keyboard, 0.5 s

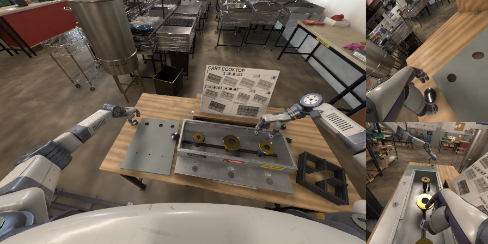R 389 513 317, -23 87 -44, -89 0 46, 17, tips 15 24 124, 15 70 125, 6 43 74, -10 40 66, -21 39 59. L -338 669 544, 0 100 0, -26 0 -97, 67, tips 15 -6 125, 24 -87 125, 6 -88 126, -10 -40 66, -22 -39 59. Base. Head 0 52. Camera 1525, 0 79 62, 100 0 0

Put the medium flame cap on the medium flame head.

R> x1 L> a14 f2 w8 q4
